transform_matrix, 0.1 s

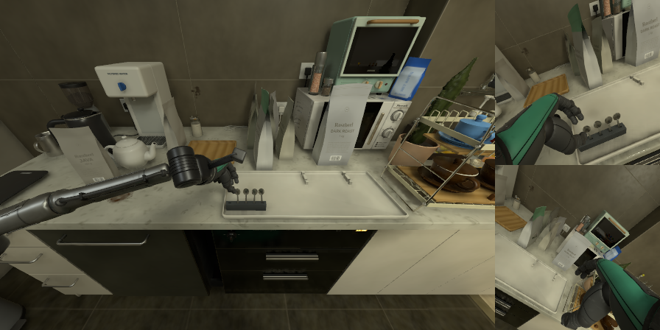R 377 -399 423, 17 0 -98, 98 0 17, 76, tips 15 1 124, 24 92 126, 6 93 125, -10 40 66, -22 39 60. L 515 45 122, 13 -34 -93, -99 -5 -12, 21, tips 15 -29 124, 24 -65 126, 6 -65 125, -10 -40 66, -22 -39 59. Base. Head 0 30. Camera 137 0 471, 81 0 -59, 0 -100 0
right matrix: 0.001 0.985 0.175 0.377 1.000 0.000 -0.002 -0.399 -0.002 0.175 -0.985 0.423; gripper: 0.076; thumb: 0.015 0.001 0.124; index: 0.024 0.092 0.126; middle: 0.006 0.093 0.125; ring: -0.010 0.040 0.066; little: -0.022 0.039 0.060
left matrix: 0.003 -0.992 0.126 0.515 -0.941 -0.045 -0.337 0.045 0.340 -0.117 -0.933 0.122; gripper: 0.021; thumb: 0.015 -0.029 0.124; index: 0.024 -0.065 0.126; middle: 0.006 -0.065 0.125; ring: -0.010 -0.040 0.066; little: -0.022 -0.039 0.059
base: 0.000 0.000 0.000
head: 0.001 0.519

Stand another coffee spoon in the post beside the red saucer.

right matrix: 0.001 0.985 0.174 0.377 1.000 0.000 -0.002 -0.399 -0.002 0.174 -0.985 0.423; middle: 0.006 0.092 0.125; little: -0.021 0.039 0.059
left matrix: 0.004 -0.992 0.128 0.519 -0.941 -0.047 -0.336 0.037 0.340 -0.119 -0.933 0.100; index: 0.024 -0.064 0.125; middle: 0.007 -0.065 0.125; little: -0.021 -0.039 0.058
head: 0.002 0.521
